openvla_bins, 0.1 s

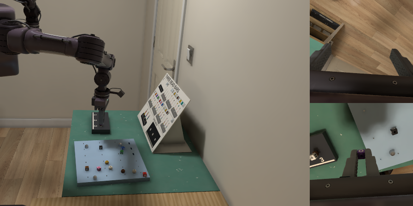R -246 82 1532, -8 93 35, -3 35 -94, 13. L -679 -301 1858, -9 93 36, -61 -33 72, 110. Base. Camera 764, 8 -93 -36

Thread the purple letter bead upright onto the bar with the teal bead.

125 115 145 129 121 125 0 128 128 128 128 128 128 255 128 128 128
